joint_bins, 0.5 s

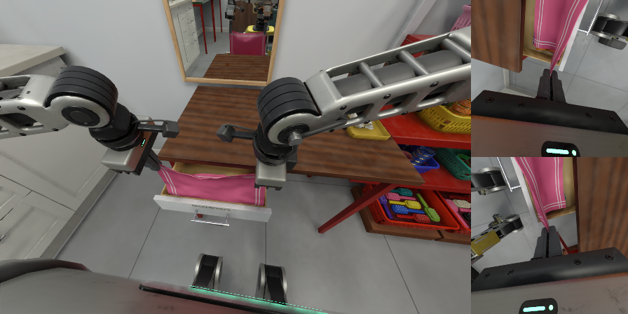R joints 106 19 -104 125 -94 77 14, 329 -25 850, 21 1 -98, 98 2 21, 2. L joints 87 71 -86 141 79 -90 -19, 324 243 850, 20 4 -98, -98 -2 -20, 2. Torso joints 296. Base. Head 8 50. Camera 116 11 1165, 64 9 -77, 14 -99 0

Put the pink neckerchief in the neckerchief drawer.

113 127 115 99 113 116 104 0 123 112 107 95 109 148 116 0 126 128 128 128 128 128
